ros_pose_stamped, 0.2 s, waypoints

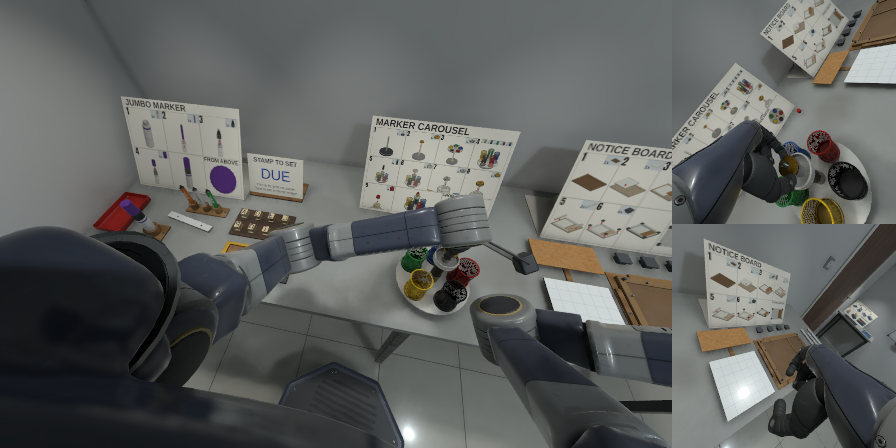R 421 -475 252, 14 2 -99, 74 -67 8, 22, tips 17 21 107, 17 72 108, 6 44 74, -10 40 66, -21 39 60. L 471 -107 188, 0 0 -100, -95 33 0, 14, tips 14 -27 124, 15 -67 125, 6 -45 69, -10 -42 62, -21 -41 56. Base. Camera 102 27 681, 55 23 -81, 39 -92 0
right_pose: {position: {x: 0.4206, y: -0.4748, z: 0.2521}, orientation: {x: 0.911, y: 0.406, z: 0.067, w: 0.017}}
right_gripper: {position: 0.0222}
right_thumb: {thumb_x: 0.0167, thumb_y: 0.0210, thumb_z: 0.1066}
right_index: {index_x: 0.0167, index_y: 0.0723, index_z: 0.1075}
right_middle: {middle_x: 0.0064, middle_y: 0.0439, middle_z: 0.0739}
right_ring: {ring_x: -0.0097, ring_y: 0.0403, ring_z: 0.0660}
right_little: {little_x: -0.0210, little_y: 0.0387, little_z: 0.0597}
left_pose: {position: {x: 0.4709, y: -0.1068, z: 0.1876}, orientation: {x: -0.581, y: 0.814, z: 0.000, w: 0.002}}
left_gripper: {position: 0.0141}
left_thumb: {thumb_x: 0.0137, thumb_y: -0.0267, thumb_z: 0.1240}
left_index: {index_x: 0.0149, index_y: -0.0666, index_z: 0.1248}
left_middle: {middle_x: 0.0064, middle_y: -0.0449, middle_z: 0.0694}
left_ring: {ring_x: -0.0103, ring_y: -0.0416, ring_z: 0.0622}
left_little: {little_x: -0.0215, little_y: -0.0406, little_z: 0.0561}
base: {forward: 0.0000, left: 0.0000, turn_left: 0.000}

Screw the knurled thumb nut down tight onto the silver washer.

right_pose: {position: {x: 0.4206, y: -0.4746, z: 0.2522}, orientation: {x: 0.911, y: 0.406, z: 0.067, w: 0.017}}
right_gripper: {position: 0.0218}
right_thumb: {thumb_x: 0.0159, thumb_y: 0.0209, thumb_z: 0.1066}
right_index: {index_x: 0.0163, index_y: 0.0718, index_z: 0.1077}
right_middle: {middle_x: 0.0064, middle_y: 0.0439, middle_z: 0.0740}
right_ring: {ring_x: -0.0098, ring_y: 0.0404, ring_z: 0.0655}
right_little: {little_x: -0.0208, little_y: 0.0386, little_z: 0.0597}
left_pose: {position: {x: 0.4710, y: -0.1068, z: 0.1879}, orientation: {x: -0.581, y: 0.814, z: -0.001, w: 0.002}}
left_gripper: {position: 0.0000}
left_thumb: {thumb_x: 0.0120, thumb_y: -0.0430, thumb_z: 0.1200}
left_index: {index_x: 0.0177, index_y: -0.0501, index_z: 0.1207}
left_middle: {middle_x: 0.0063, middle_y: -0.0451, middle_z: 0.0688}
left_ring: {ring_x: -0.0103, ring_y: -0.0416, ring_z: 0.0623}
left_little: {little_x: -0.0211, little_y: -0.0406, little_z: 0.0561}
base: {forward: 0.0000, left: 0.0002, turn_left: 0.000}
